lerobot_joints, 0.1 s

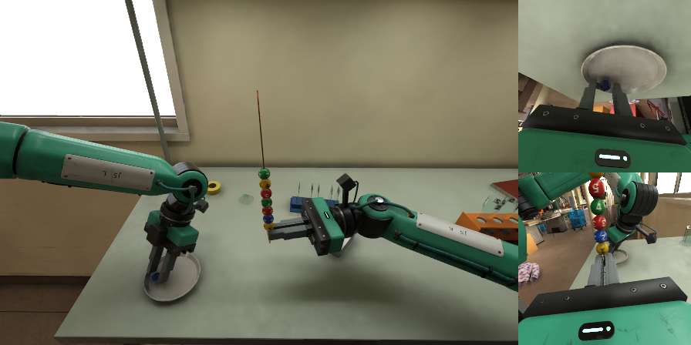R joints 62 50 -74 115 -25 39 -86, 472 -25 129, -18 98 -4, 98 18 4, 4. L joints 111 32 -125 109 -63 92 28, 451 221 25, -43 34 -84, -59 -80 -1, 28. Torso joints 512. Base. Head 1 35. Camera 143 1 500, 82 1 -57, 1 -100 0
{"right_j1.pos": 62.3, "right_j2.pos": 50.3, "right_j3.pos": -73.5, "right_j4.pos": 114.7, "right_j5.pos": -24.6, "right_j6.pos": 39.0, "right_j7.pos": -85.7, "right_grip.pos": 4, "left_j1.pos": 111.4, "left_j2.pos": 32.5, "left_j3.pos": -125.4, "left_j4.pos": 109.1, "left_j5.pos": -63.1, "left_j6.pos": 91.9, "left_j7.pos": 28.4, "left_grip.pos": 25, "t1.pos": 511.7, "forward.pos": 0.0, "left.pos": 0.0, "turn_left.pos": 0.0, "pan.pos": 0.5, "tilt.pos": 34.6}

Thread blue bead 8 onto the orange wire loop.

{"right_j1.pos": 62.2, "right_j2.pos": 50.2, "right_j3.pos": -73.5, "right_j4.pos": 114.6, "right_j5.pos": -24.6, "right_j6.pos": 39.0, "right_j7.pos": -85.7, "right_grip.pos": 0, "left_j1.pos": 111.5, "left_j2.pos": 32.5, "left_j3.pos": -125.7, "left_j4.pos": 109.3, "left_j5.pos": -63.3, "left_j6.pos": 91.5, "left_j7.pos": 28.5, "left_grip.pos": 25, "t1.pos": 512.0, "forward.pos": 0.0, "left.pos": 0.2, "turn_left.pos": 0.0, "pan.pos": 0.7, "tilt.pos": 34.7}
